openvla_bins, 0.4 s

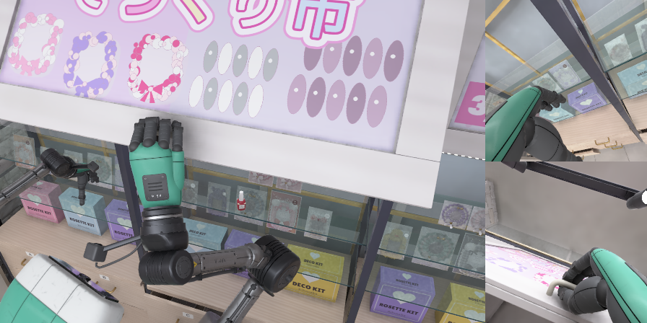R -150 -54 626, -10 -69 71, -4 -71 -70, 0, tips 16 44 123, 19 55 124, 5 48 123, -12 48 119, -27 57 108. L -520 98 1304, -1 81 59, -6 58 -81, 96, tips 15 12 123, 21 -106 124, 4 -106 125, -13 -107 122, -28 -104 102. Camera 965, 1 -81 -59

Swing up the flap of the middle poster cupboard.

127 125 126 128 128 128 109 127 106 130 130 148 130 128 147 130 127 149 130 127 145 128 128 128 128 128 128 128 255 128 128 128 128 128 128 128 128 128 128 128 128 128 128 128
